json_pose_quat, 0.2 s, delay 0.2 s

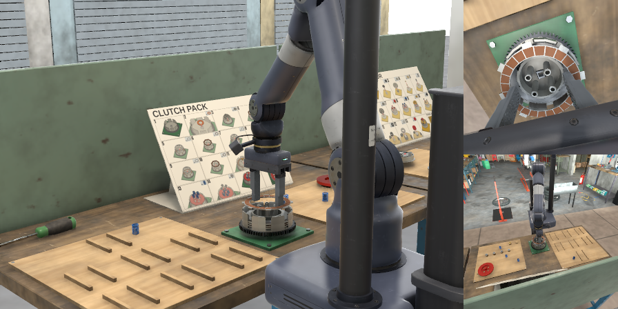R 417 -59 950, 0 0 -100, 99 13 0, 65. Base. Camera -747 916 1422, 78 -58 -23, -60 -80 -2
{"arm": {"position": [0.417, -0.059, 0.950], "rotation": [0.001, -0.661, -0.750, -0.001], "gripper": 0.065}, "base": [0.000, 0.000, 0.000]}

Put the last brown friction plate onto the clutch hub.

{"arm": {"position": [0.418, -0.059, 0.937], "rotation": [-0.001, -0.661, -0.750, -0.001], "gripper": 0.066}}
